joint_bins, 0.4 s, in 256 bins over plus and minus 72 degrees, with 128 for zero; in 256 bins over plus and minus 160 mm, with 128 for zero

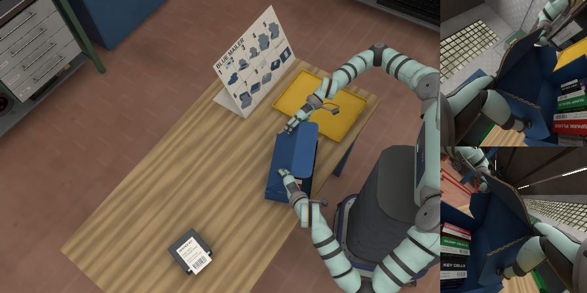R joints 49 61 -41 116 70 -33 21, 527 -93 165, 32 43 -85, 54 65 53, 56, tips 12 5 104, 18 74 105, 3 72 105. L joints 38 55 -24 116 82 -46 8, 526 125 165, 32 -42 -85, -54 66 -53, 55, tips 13 -5 104, 18 -74 105, 3 -72 105. Torso joints 217. Base. Camera 497 679 1423, 20 -45 -87, -96 -25 -10

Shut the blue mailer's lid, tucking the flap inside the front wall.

108 120 136 134 97 139 121 163 128 129 128 128 127 129 128 128 128 112 122 131 134 110 145 109 162 128 127 129 128 129 128 128 128 128 128 128 128 128
